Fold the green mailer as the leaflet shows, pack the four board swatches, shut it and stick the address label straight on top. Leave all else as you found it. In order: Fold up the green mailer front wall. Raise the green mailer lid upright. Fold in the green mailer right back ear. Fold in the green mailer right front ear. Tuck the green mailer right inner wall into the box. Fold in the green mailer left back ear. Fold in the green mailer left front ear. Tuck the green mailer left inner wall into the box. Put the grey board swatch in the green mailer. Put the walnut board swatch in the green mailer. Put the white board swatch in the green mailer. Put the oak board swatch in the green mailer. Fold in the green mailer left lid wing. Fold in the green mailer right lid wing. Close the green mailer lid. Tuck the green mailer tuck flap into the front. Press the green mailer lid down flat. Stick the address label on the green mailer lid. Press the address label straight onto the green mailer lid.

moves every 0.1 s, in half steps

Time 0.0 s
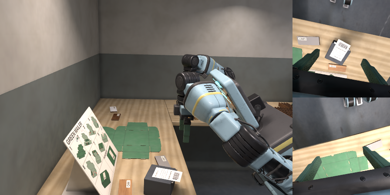C515 R562587572500600500498500400110e623558610 L541595468500600500499500400110e576576410

hold
R500496500 L500496500
R503486499e505484498 L502486501e504486500
R503474499e509470496 L504472500e506472501
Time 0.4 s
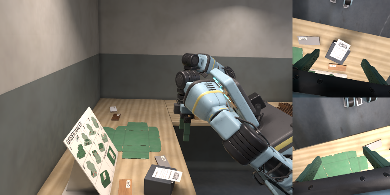C515 R562585572500600500498500400110e624557610 L541593468500600500499500400110e576575410

R503462499e510458494 L504462500e508462502
R502454501e508454493 L500456500e509458505
R500448500e507452490 L498448499499500502500e510452507
R500450500500500500500e506454492 L500448500e510454507
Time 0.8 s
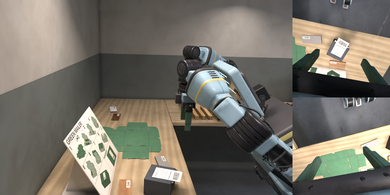C515 R562574572500600500498500400110e625547608 L542582468499600500499500400110e578566411

R500456500e507456495 L500456500e509458505
R500460500e505458496 L500460500e507460504
R498460499e505460496 L499460502e507460504
R500458500e505460496 L499460502e507458504
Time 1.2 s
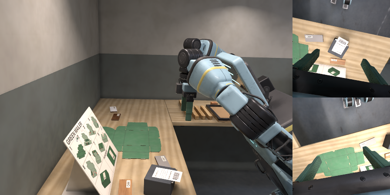C515 R562565572500600500498500400110e626537606 L542573468499600500499500400110e580556413

R500458500e505460496 L500458500e507458504
R499460502e505460496 L500458500e507460504
R497460501e504460497 L498460499e507460504
R498462499e504460497 L498462499e506460501
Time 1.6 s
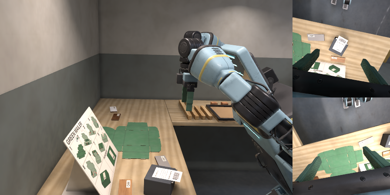C515 R562556572500600500498500400110e627528605 L542563468499600500499500400110e582547414

R500462500e504460497 L500462500e507458504
R500458500e505460496 L500458500e506458505
R500458500e502460496 L499458502e506460505
R498462499e502460496 L499462502e505460503
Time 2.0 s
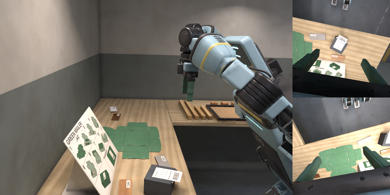C515 R562546572500600500498500400110e627519604 L542554468499600500499500400110e583538415

R497468501e503462499 L498470499e504464500
R497478501e501468503 L498480499501500498500e504472497
L498492499
R498500499
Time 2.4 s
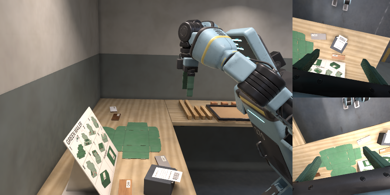C515 R562543572500600500498500400110e627513605 L541551468500600500499500400110e584532415

hold
L500496500
hold
hold
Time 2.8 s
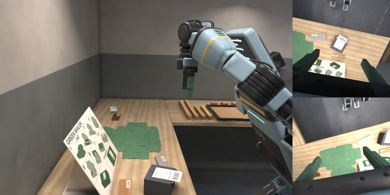C515 R562543572500600500498500400110e627513604 L541551468500600500499500400110e584532415

B503498496
B511494487
L498500504 B521489474
B531484462
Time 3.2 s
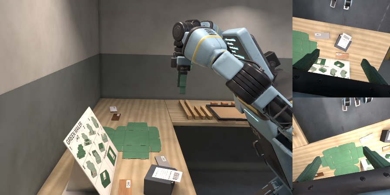C515 R561542581500600501493501400110e627513608 L534551478500600501494501400110e576532421

B539479452
R495502504 B546475444
B551471438
B554469433
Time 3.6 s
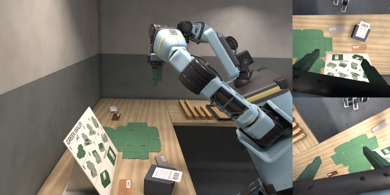C515 R556543611500600500475500403110e627513625 L512551515500600501476501403110e545532449

B556468430
B556467429
B555468431
B551471435
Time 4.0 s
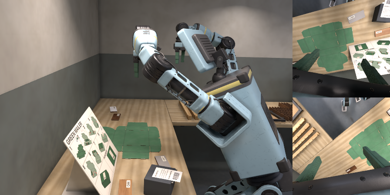C515 R559543648500600500455500411110e631513647 L495551564501600500456500410110e514532492

B546474442
B540477450
B533482459
B524487469
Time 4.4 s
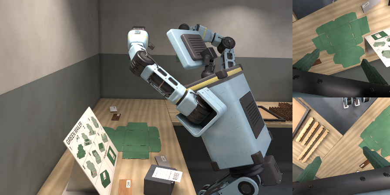C515 R566543673500600500443500418110e637513661 L490551598501600500443500418110e497532527

B515492481
hold
hold
hold
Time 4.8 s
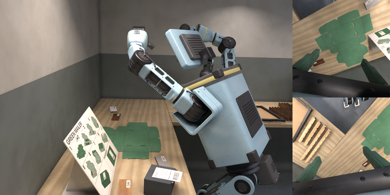C515 R567543675500600500441500419110e639513664 L490551602500600500442500419110e494532535

hold
hold
hold
hold
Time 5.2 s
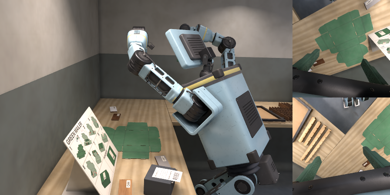C515 R567543676500600500441500419110e639513664 L490551602500600500442500419110e494532534

hold
hold
hold
hold
R501500503
